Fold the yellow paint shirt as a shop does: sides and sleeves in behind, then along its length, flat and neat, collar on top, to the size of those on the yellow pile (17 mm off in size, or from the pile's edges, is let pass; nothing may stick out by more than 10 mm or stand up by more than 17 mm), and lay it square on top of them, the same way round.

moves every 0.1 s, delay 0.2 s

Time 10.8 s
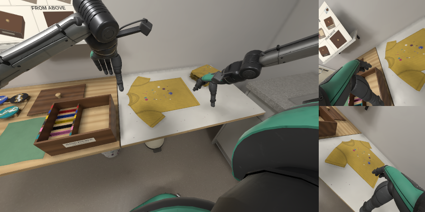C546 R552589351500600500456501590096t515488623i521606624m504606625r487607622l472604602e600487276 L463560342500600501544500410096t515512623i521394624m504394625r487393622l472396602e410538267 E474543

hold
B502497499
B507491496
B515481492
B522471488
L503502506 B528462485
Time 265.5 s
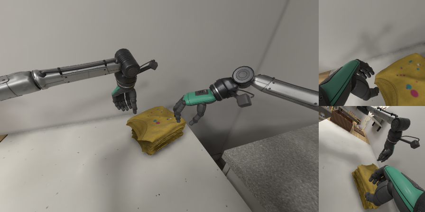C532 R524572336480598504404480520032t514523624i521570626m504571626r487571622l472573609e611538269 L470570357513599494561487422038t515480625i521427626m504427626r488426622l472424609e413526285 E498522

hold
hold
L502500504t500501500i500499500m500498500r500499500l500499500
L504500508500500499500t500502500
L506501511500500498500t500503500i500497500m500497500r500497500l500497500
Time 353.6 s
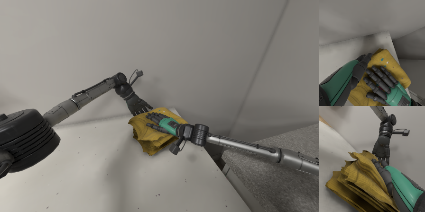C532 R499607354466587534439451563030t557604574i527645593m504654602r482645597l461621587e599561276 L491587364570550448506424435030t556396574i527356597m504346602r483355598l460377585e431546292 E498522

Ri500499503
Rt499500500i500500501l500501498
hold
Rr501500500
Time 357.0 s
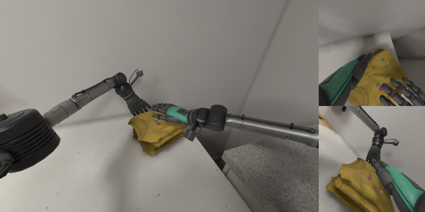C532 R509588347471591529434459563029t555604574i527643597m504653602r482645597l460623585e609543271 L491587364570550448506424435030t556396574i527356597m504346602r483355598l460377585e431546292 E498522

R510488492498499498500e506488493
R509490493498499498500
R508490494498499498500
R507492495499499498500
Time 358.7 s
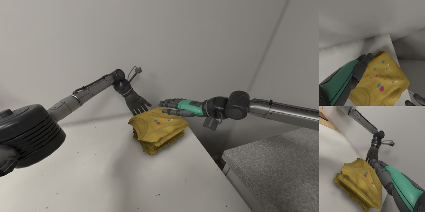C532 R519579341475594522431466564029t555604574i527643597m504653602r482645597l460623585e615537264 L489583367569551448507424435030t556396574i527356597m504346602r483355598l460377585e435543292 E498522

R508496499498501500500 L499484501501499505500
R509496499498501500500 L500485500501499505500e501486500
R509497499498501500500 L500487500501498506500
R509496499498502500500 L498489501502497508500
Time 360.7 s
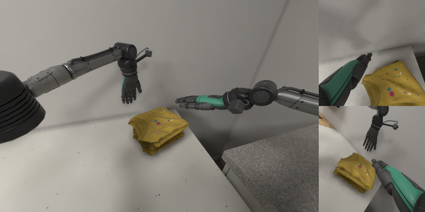C532 R534574340476597511436476573029t555604574i527643597m504653602r482645597l460623585e619536256 L480569369543585470553449432030t556396574i527356597m504346602r483355598l460377585e433527291 E498522

hold
Lm500498498
Lt510508504i499505505m500501500
Lt523533521i498511512m500512511r501505506l500501502
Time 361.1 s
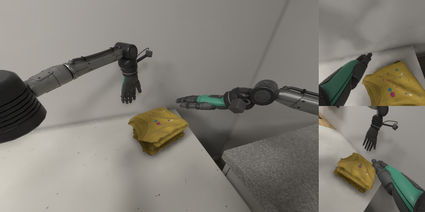C532 R534574340476597511436476573029t555604574i527643597m504653602r482645597l460623585e619536256 L480569369543585470553449432030t556396574i527356597m504346602r483355598l460377585e433527291 E498522

Lt514562538i496526521m500526518r502512512l503505506
Lt479584545i496527520m500537517r504530520l507511512
Lt441584529m500533510r504530517l509512512
Lt451554511i498514507m500519503r502519509l508512510
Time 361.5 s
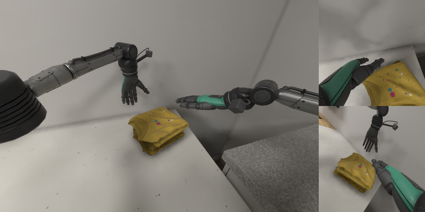C532 R534574340477597511436476573029t555604574i527643597m504653602r482645597l460623585e619536256 L480569369543585470553449432064t571456613i523381618m504375622r485371612l464382591e433527291 E498522

Lt468527498r501510504
Lt487510497
Lr500503501l501502502
Rt503498501i500498502 Ll501502502
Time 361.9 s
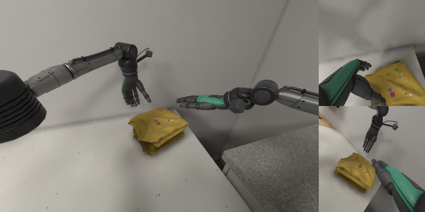C532 R534574340477597511436476573029t555604574i527643597m504653602r482645597l460623585e619536256 L480569369543585470553449432096t517511624i521394624m504394625r487392622l471395601e433527291 E498522

Rt519481511i498491510m500494506r501498503 Ll501501501
Rt521453530i497483517m500483514r502489511l502497504
Rt499426543i495469523m499469519r504479517l505493509
Rt456412539i496476516m500461516r504476517l509487513
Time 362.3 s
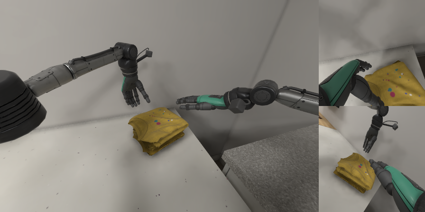C532 R534574340477597511436476573040t573585587i525634607m504646610r483641602l460622586e619536256 L480569369543585470553449432096t515512623i521395624m504394625r487393622l472396603e433527291 E498522

Rt445431520i498483509m500472508r503476512l509486512
Rt460461503i499492503r502482507l506490508
Rt483482497
Rt490493498i500498501l502497502
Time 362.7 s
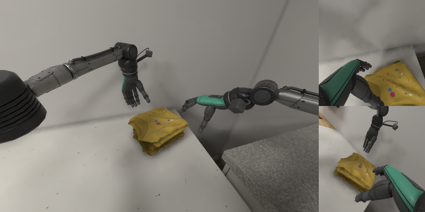C532 R534574340477597511436476573096t525495625i521608623m504607625r487610620l470607600e619536256 L480569369543585470553449432096t515512623i521395624m504394625r487393622l472396602e433527291 E498522

hold
hold
hold
hold
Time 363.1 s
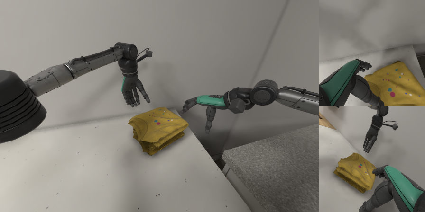C532 R534574340477597511436476573096t515488623i521606624m504607625r488607621l472604602e619536256 L480569369543585470553449432096t515512623i521395624m504394625r487393622l472396602e433527291 E498522

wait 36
Rm500499500r500499500 Lt500496501i500503501m500504500r500502500l500502501
R500501500t500501500i500499500r500496500l500498501 L499500500r500504500
R501502500500501500500t500506502i500497501m500498501r500494500l500496502 L498502500501500501500t500495501i500505501m500502500r500502500
R502503500t500501500i500499500m500497500r500498500l500499500 L497503500i500502501r500504500l500502501
R503503500t500505501i500494501m500495500r500495500l500499501 L497503500t500493502i500503501m500501500r500506500l500504502
R503504500t500506500i500493500r500495500 L497503500501501501500t500497500i500502500m500502500r500501500l500499499
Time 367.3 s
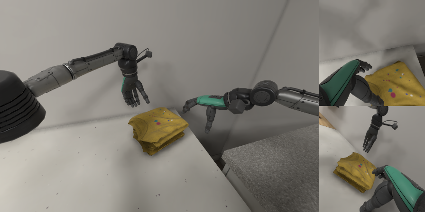C532 R535574340477597511437476573096t515491624i521604625m504604626r488602621l472601604e619536256 L479570370542586471554450432094t515507624i521399626m504397625r487397622l472398604e432527291 E498522

R503505500499501501500t500506500i500494500m500495500r500494500l500497502 L496504500t500496500i500503500m500505500r500504500l500501501
R503505500t500505500i500495500m500495500r500496500l500497502 L496505500501500501500i500502499m500505500r500504500l500504502
R503505500t499505500i500494500m500495500r500495500l500495502 L496505500500500501500t500497500i500502500m500505500
R503506500500501500500t499505500m500495500r500496500 L497506500500500502500t500497500i500503500m500505500r500504500l500502501
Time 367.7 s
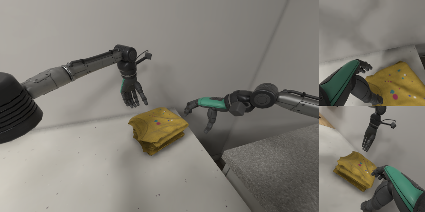C532 R536576340476596511437476574083t516498624i521595625m504598625r488596621l472599605e620537255 L478571370541587472554452431085t515502625i521403626m504401625r487403622l472401605e430528291 E498522

R503507500t500506500i500495500m500495500r500494500l500496502 L497506500501500502500t500496500i500504500m500505500r500504500l500502501
R503507500499501501500m500495500l500495502 L498507500t500496500m499505500r500504500l500505502
R502507501t500505500i500495500m500495500r500495500l500492503 L497507500501501501500t500496500i500503500m499505500r500504500l500503501
R502507501500501501500t500504500m500495500 L497508500501501501500t500497500i500504500m500505500r500504500l500505502
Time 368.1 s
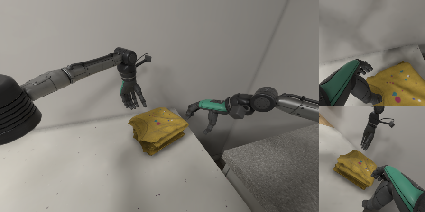C532 R537580340475596510439476575069t515505624i521588625m504591625r488589621l472592608e620537254 L477574370539588472555454431074t515497625i521408626m504408625r488408622l472407608e429529291 E498522

R501508500500501501500t500505500i500495500m500495500r500495500l500494501 L498508500501501502500t500497500m500505500r500504500l500506501
R501508500t500504500m500495500 L498508500501500502500t500497500i500503500m500505500r500504500
R501508500499501500500t500505500i500495500m500495500r500495500l500497499 L499507499t500497500i500503500m500505500r500504500l500505500e498500500
R501508500t500504500m500495500l500497499e500498501 L499508499501500501500t500497500i500504500m500504500r500504500e498498500
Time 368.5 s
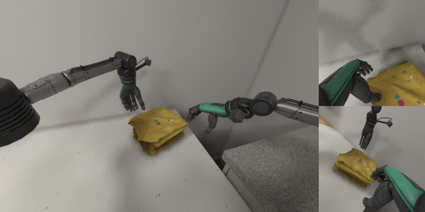C532 R537582340474596510440476576059t515510624i521583625m504585625r488584621l472585610e620538254 L476578370537589473555456429066t515494625i521411626m504414625r488413622l472413609e428530291 E498522

R500508500t500501500i500499500m499500500 L500508500t500496500r500503500e499500500
R499508500t500506500i500497500m500499500l500499500 L500508500i500504500
R499509500t500501500i500499500 L500508499t500499500i501500500m500501500
R500508501t500505500i500497500m500497500 L501508499t500495500i500502500m500502500
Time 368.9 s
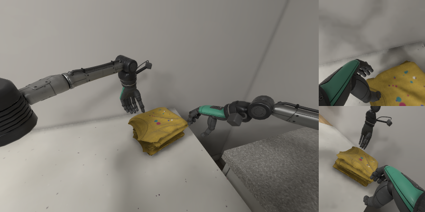C532 R537586340475596510440476576050t515515624i521579625m504582625r488581621l472582609e620538254 L475581370536589474556457429058t515489625i521416626m504418625r488417622l472416609e428530291 E498522

R500508501t500499500i500501500 L501508499501500501500t500500499i500499500m500501500
R499508501i500501500 L500508499t500496500i500503500m500501500
R499507500 L500507500t500501500i500502500m500499500
R499506500 L500506500
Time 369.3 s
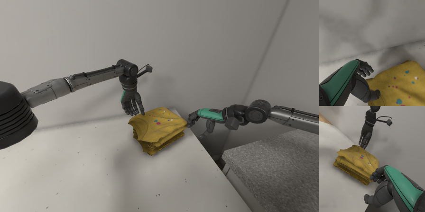C532 R537589341475596510440476576048t515516624i521579625m504580625r488581621l472582609e620539255 L476584370535590475556458429055t515487624i521417626m504419625r488417622l472416609e427532291 E498522

R500506500t500499500 L500506499
R500506501 L500505499
R499505501 L500504499
L501502499
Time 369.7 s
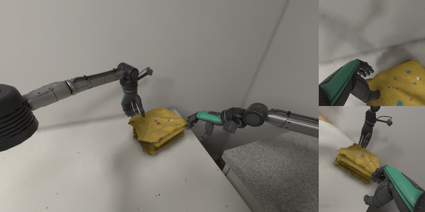C532 R537592341475596510440476577050t515515624i521579625m504580625r488581621l472582609e620540255 L476587370535590475556458429055t515488624i521418626m504418625r488417622l472416609e427533291 E498522

hold
L500500500
hold
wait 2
L501500499r500503500l500502500
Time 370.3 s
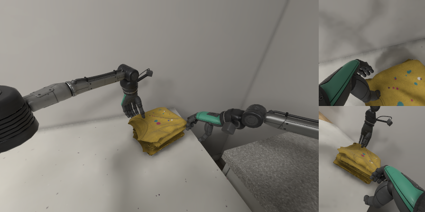C532 R537593341475596510440476576050t515515624i521579625m504580625r488581621l472582609e619540256 L476588370535590475556458429055t515488624i521418626m504418625r488417622l472416609e427533291 E498522

L501500499499500499500t500495500i500502500m500501500r500507500l500506500
L501501498498500498500t500498500m500502500r500502500l500503500
L501501498t500497500r500504500l500504500
L501501499498500499500t500492499i500505499m500503499r500504500l500503500
L501500499498500499500t500496500i500505500m500505500r500503500l500502500
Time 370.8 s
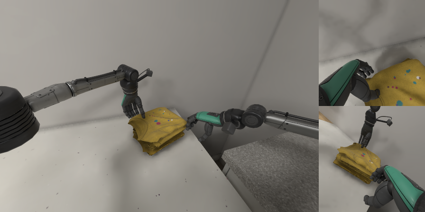C532 R537593341475596510440476576050t515515624i521579625m504580625r488581621l472582609e619540256 L476588369537589473555456429050t515485624i521420626m504420625r488422622l472421609e427534291 E498522

L501501498t500496500i500503500m500502500r500503500l501503500
L501501498499500499500t500491499i500506500m500504500r500504500l501504500
R500500499 L501501498498500498500t501483496i500509498m500505499r500504500l500504500
L501500499498500498500t501484496i500509498m500506499r500504500l500504500
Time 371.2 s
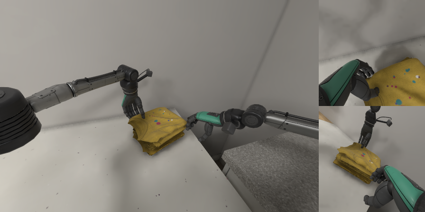C532 R537593341475596510440476577050t515515624i521579625m504580625r488581621l472582609e619540256 L477589369538588471555453430038t515478624i521426625m504424625r488427622l473425609e427534291 E498522

L501500498498500499500i500507499m500506500r500505500l500504500
L502500498498500499500t500495499m500505500l500504500
Lt500501501i500501500m500503500r500504499l500504500
L502501499499500498500t499504502i500499501r500504499l500504500
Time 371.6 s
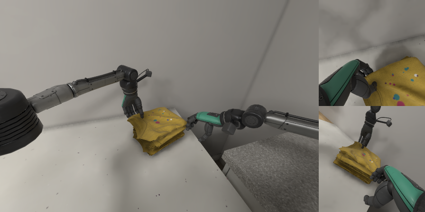C532 R537593341475596510440476576050t515515624i521579625m504580625r488581621l472582609e620540256 L477589368540586468554450432016t516464621i521436624m504430625r488432622l472430609e428535291 E498522

L502501498498500498500
Lt499504502r500501500l500502500
L501501498499500499500m500501500l500502500
hold
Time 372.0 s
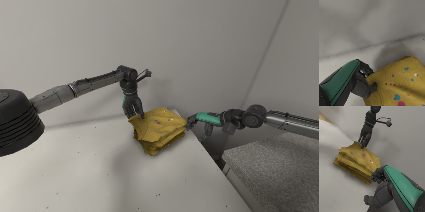C532 R537593341475596510440476577050t515515624i521579625m504580625r488581621l472582609e620540256 L478589367542585467553448433020t515468623i521435625m504432624r488435621l472434609e429535291 E498522

Lt500499500i500501500m500502500l500502500
L500500500
Lt500501500m500501501
hold
Li500499500
L500498500t500501500r500499500l500499500
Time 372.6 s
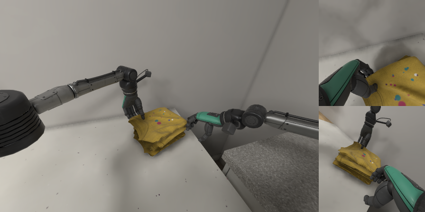C532 R537593341475596510440476576050t515515624i521579625m504580625r488581621l472582609e620540256 L478589367542584466552447433021t515470624i521435625m504434625r488435621l472436609e428536291 E498522

L501497500t500503500i500497500m500498500r500497500l500495500
L501496499501500502500t500507501i500494501m500495500r500494500l500490500
L502497497503500503500t500504501i500497501m500498500r500496500l500493500
L502498496506500505500t500505500i500496500m500496500r500495500l500494500
L502499496508500506500r500497500
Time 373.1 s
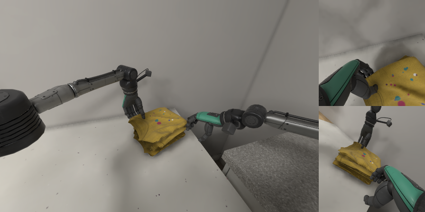C532 R537593341475596510440476577050t515515624i521579625m504580625r488581621l472582609e619540256 L478588367540586468553450432030t515475625i521430626m504430625r488430621l472428609e428535291 E498522

L502500497509500507500t500503500
L502501497509500507500t500501500i501500500m500501500r500501500l501500500
L502501497508500506500i500501500m500501500
L501501498507500505500t500499500i500499500r500502500l500502500
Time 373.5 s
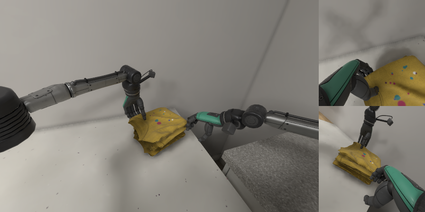C532 R537593341475596510440476576050t515515624i521579625m504580625r488581621l472582609e620540256 L479588366533592477557461428036t515478624i521428625m504428625r488427621l472425609e424533290 E498522

L501502498506500505500t500495500i500502500r500505500l500506500e499493499
L501501499506500504500t501491498i500504499m500502499l500505500
L501500499504500503500t501490498i500505499r500504500
Lt500494499m500502500l500502500
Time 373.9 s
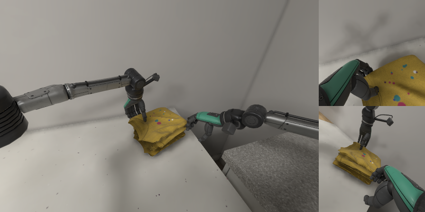C532 R537593341475596510440476576050t515515624i521579625m504580625r488581621l472582609e620540256 L479589366525596488560474424030t515474624i521430625m504429625r488432621l472430609e423531290 E498522

Lt500499500i500500501r500502500
Lt500501501r500502500l500502500
Lm500501500r500502500l500502500
R500499500 Lr500502500l500502500
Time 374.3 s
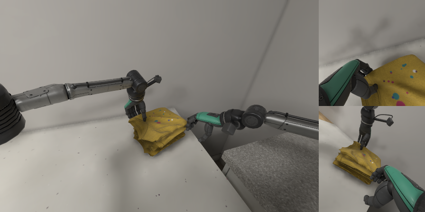C532 R537593341475596510440476576050t515515624i521579625m504580625r488581621l472582609e619540256 L479589366524596489560476424025t516472624i521432625m504431625r488435622l472433609e423530290 E498522

L500501500t499500500i500501500m500501500r500502500l500502500
L499501500m500501500r500502500
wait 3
L500501499t499500500
L500502499499499499500i500502500m500502500r500497500l500497500
L501502499498500499500t500495499i500503499m500501500r500501500l500501500
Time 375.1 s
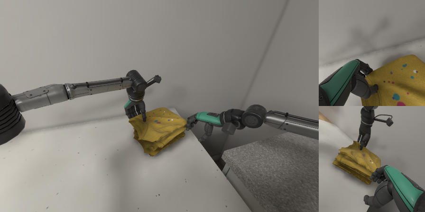C532 R537593341475596510440476576050t515515624i521579625m504580625r488581621l472582609e619540256 L479589366524596489560476424025t516472624i521433625m504432625r488437622l472435609e423531290 E498522

L501501499497500498500t500489497i500506498m500502499
L501501498497500497500t500493498i500503499
L501501498496500497500t500496499m500502500
L502502498496500497500
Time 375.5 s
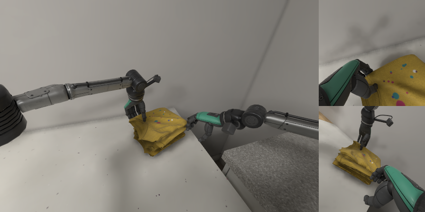C532 R537593341475596510440476576050t515515624i521579625m504580625r488581621l472582609e619540256 L479589366527595486560472425018t516467623i521437624m504432625r488438621l472436609e423531290 E498522

L502501498496500496500
L502502499496500496500
L502501499495500496500t500497500r500501500l500501500
L502501499496500497500
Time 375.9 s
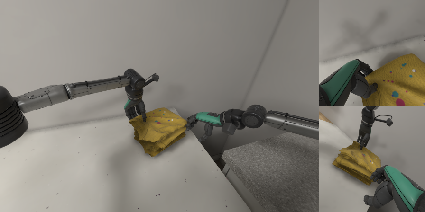C532 R537593341475596510440476576050t515515624i521579625m504580625r488581621l472582609e619540256 L480589365531593481558465426018t516468623i521437624m504433625r488438622l472436609e423532290 E498522

L502501499496500497500
Lt500497499i500501500m500502499r500501500
Lm500502500
hold
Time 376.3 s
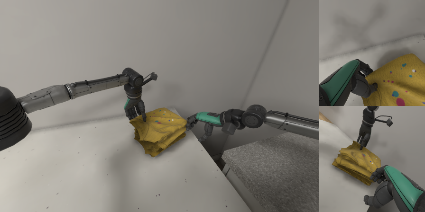C532 R537593341475596510440476576050t515515624i521579625m504580625r488581621l472582609e620540256 L480590365534591476557460428017t516467623i521437624m504433625r488439621l472437609e424533290 E498522

L501501499i500501500
Ll500501500
Lt500497499
Li500501500
Lm500501500
hold
Lt500496500
Lm500501500
Li500501500r500501500
Lt500496499i500502500m500502500l500501500
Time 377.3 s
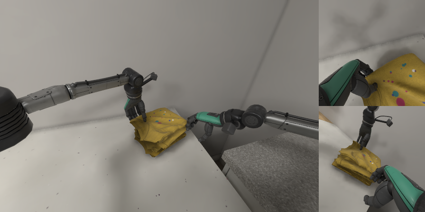C532 R537593341475596510440476576050t515515624i521579625m504580625r488581621l472582609e619540256 L480590364534591476557459428015t516467624i521438625m504435625r488440621l472438609e424533290 E498522

L500500500t500495499r500502500
L500498500m500502500l501501500
L499497501i500502500m500503500l501501500
L499496501l500501500
L498496502t500495498i500503499r500502500l500502500
L498496502t500493498i500504499m500502499
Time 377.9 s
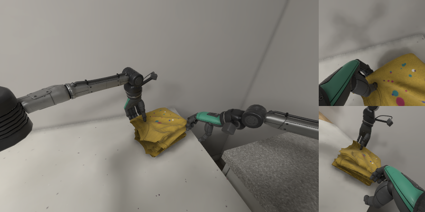C532 R537593341475596510440476576050t515515624i521579625m504580625r488581621l472582609e619540256 L480589364534591476557459429012t516466624i521440625m504437625r488441622l473440609e424533290 E498522

L498497503t500492498m500502499
L498497503t500492498i499504499m500503499
L497498503t500491498r500501500
L497499503t500490497i500505499r500502500l500501500
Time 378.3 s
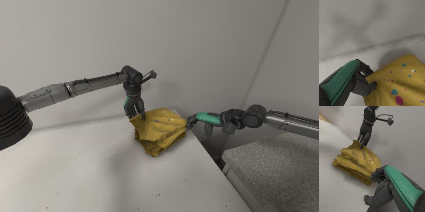C532 R537593341475596510440476576050t515515624i521579625m504580625r488581621l472582609e619540256 L479588366535591476557459429008t516463623i521441625m504439625r487442622l473441609e425533290 E498522

L497499503t501489496i500506498m500503499
L498499503t501488496i500507498m501504499l500502500
L498499502t501490496r500502500
L499500501t500492498i500505499m500502500
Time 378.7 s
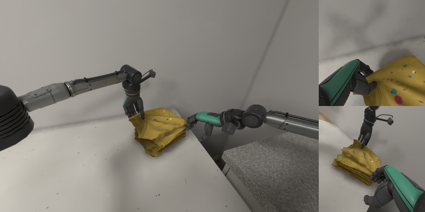C532 R537593341475596510440476576050t515515624i521579625m504580625r488581621l472582609e619540256 L478587367534591476557459429006t516462623i521442625m504440624r487444622l472442609e425533290 E498522

Lt500494498i500504499
Lt500495499i500503499
Lt500496499m500501500r500502499l500501500
Lt500497500i500502500
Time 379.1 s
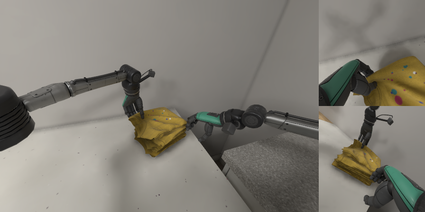C532 R537593341475596510440476576050t515515624i521579625m504580625r488581621l472582609e619540256 L478587367534591476557459429007t516463624i521442625m504440625r487445622l472443609e425533290 E498522

Lt499498500
hold
Lr500502500l500501500
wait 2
R500500500501500500500 L500500500501500500500t500498499m500501500r500499500l500499500
R499500501 L500500500502500501500t499499500i500501500r500497500l500496500
R499500501 L499500500503500502500m500502500r500495500l500495500
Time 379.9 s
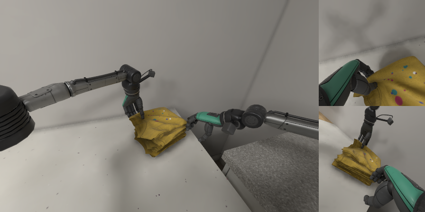C532 R537593341475596510440476576050t515515624i521579625m504580625r488581621l472582609e619540256 L478587367534591476557460428009t516465625i521442626m504441625r487446622l472445609e425533290 E498522

R498499502 L499499501504500503500
R497499503 L499499501505500504500t500499499
R497499503 L499500500506501505500t500498499
R497500503 L499500501506500505500i499501499
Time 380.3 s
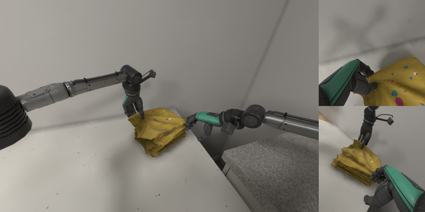C532 R536593342475596511440476576050t515515624i521579625m504579625r488581621l472582609e619540257 L478587368531593481558466426009t515466625i521442626m504442626r487441622l472440609e424532290 E498522

R497500504 L499500501507500505500
R497500504 L500500501507500505500t500497499
R497499503 L499500501506500505500
R497499503 L499499501505500504500t500496499m500502499e500493499
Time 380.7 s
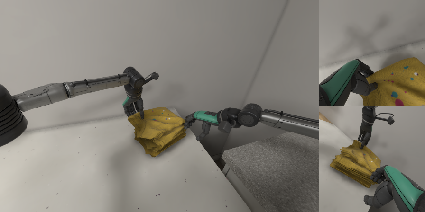C532 R535593344475596511440476576050t515515624i521579625m504579625r488581621l472582609e618540258 L477588369524597490560477423009t515466625i520442625m504442626r487441622l472440609e423531290 E498522

R498500503 L499500500504500504500
R499500502 L499500500503500503500
L500500500502500502500t500496499i501501500
Lm501502499
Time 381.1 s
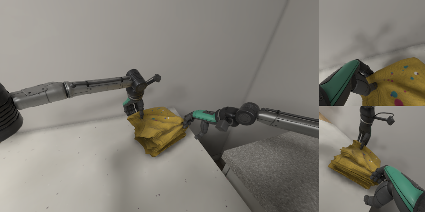C532 R534593345475596511440476576050t515515624i521579625m504579625r488581621l472582609e617540260 L476587369518598496561486422009t515465625i521442625m504442625r487441622l472440609e423529289 E498522

Lt500495499
Li500502499
hold
hold
Lt499495498
Lm499502499
Li499502500
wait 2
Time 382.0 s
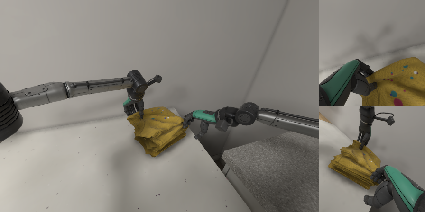C532 R534593345475596511440476576050t515515624i521579625m504579625r488581621l472582609e617540260 L477587369518598497561486422008t515465624i521442625m504442625r487441622l472440609e423529289 E498522

hold
Lt500495499
hold
hold
Lt500494499
Lm501502500
hold
Li501502499
hold
Lm500503498
hold
Lt500495498
Li499503499
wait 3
Lm500502499
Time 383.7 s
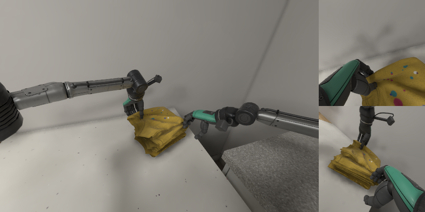C532 R534593345475596511440476576050t515515624i521579625m504579625r488581621l472582609e617540260 L477587369518598497561486422007t515464625i521442625m504442625r487441622l472440609e423529289 E498522

hold
hold
Li500502500
hold
hold
Lt500494498
hold
hold
Lt500494499
Li500502499
hold
Lm499502500
hold
hold
hold
Lm501502499
hold
Lt500494498m501502498
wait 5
Lm500503499
hold
Lt500495498
hold
Li499503499
hold
hold
R503499496
R505497493500499501500 Lm500502500
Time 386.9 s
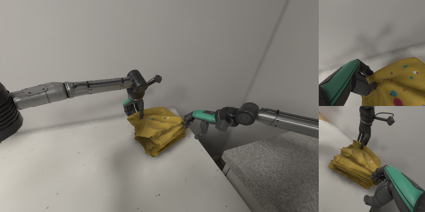C532 R534593345475596511440476576050t515515624i521579625m504579625r488581621l472582609e617540260 L476587369518598497561486422007t515464624i520442625m504442625r487441622l472440609e423529289 E498522

R505496493 Li501502499
R502494494501500501500 Lt501494499
R499492495502500501500
R497489496503500502500
